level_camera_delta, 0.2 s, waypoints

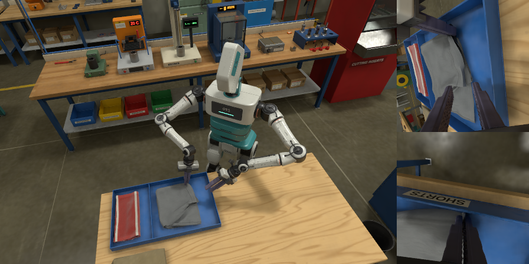R -138 1364 900, -14 96 -25, 97 19 17, 3. L 11 1282 800, -75 64 -16, 63 77 13, 36. Base. Camera 1386, -3 70 71, 100 4 0

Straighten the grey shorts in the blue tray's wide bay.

R498495499502500499497 L500500499 B500500500
